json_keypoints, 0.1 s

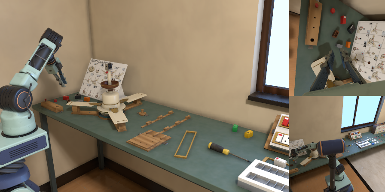R 553 481 187, 46 15 -87, 76 44 48, 22. Base. Camera -428 -1174 689, 69 65 -31, 68 -74 -3
{"arm": {"points": [497.6, 462.9, 291.6, 537.3, 472.0, 176.8, 569.1, 490.3, 196.9]}, "base": [0.0, 0.0, 0.000]}

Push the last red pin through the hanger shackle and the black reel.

{"arm": {"points": [496.2, 503.4, 269.9, 519.5, 528.6, 153.0, 555.9, 539.8, 170.1]}}
